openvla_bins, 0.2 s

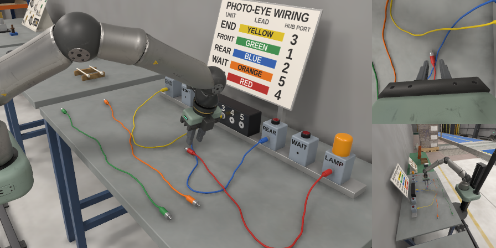R 26 46 1077, -19 72 67, 83 -24 50, 27. Base. Camera 573, 0 -90 -44

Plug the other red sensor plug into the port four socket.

128 128 129 128 128 128 62 128 128 128
